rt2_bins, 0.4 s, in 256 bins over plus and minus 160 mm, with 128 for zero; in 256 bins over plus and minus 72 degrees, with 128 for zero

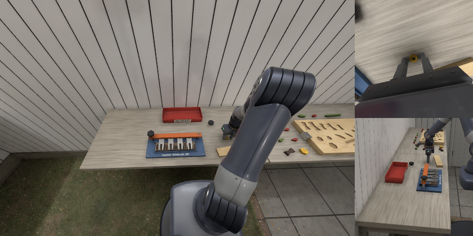R 420 -191 13, 0 -1 -100, 0 -100 1, 36. Base. Camera 19 150 673, 66 -2 -75, -4 -100 0

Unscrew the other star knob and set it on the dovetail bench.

0 128 147 170 128 128 130 170 128 128 128
